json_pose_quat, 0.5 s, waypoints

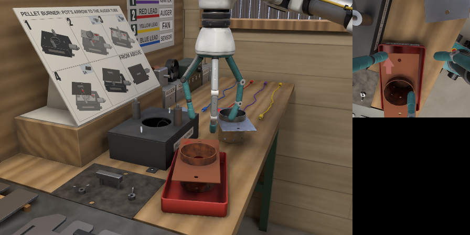R 436 -3 985, 0 1 -100, -100 8 1, 91, tips 0 -53 199, 45 26 199, -45 26 199. Base. Camera 168 625 1236, 47 -81 -34, -87 -50 0
{"arm": {"position": [0.436, -0.003, 0.985], "rotation": [0.002, -0.677, 0.736, 0.005], "gripper": 0.091, "thumb": [0.000, -0.053, 0.199], "index": [0.045, 0.026, 0.199], "middle": [-0.045, 0.026, 0.199]}, "base": [0.000, 0.000, 0.000]}

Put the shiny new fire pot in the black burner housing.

{"arm": {"position": [0.456, -0.196, 0.981], "rotation": [-0.001, -0.717, 0.697, 0.001], "gripper": 0.092, "middle": [-0.045, 0.026, 0.200]}}
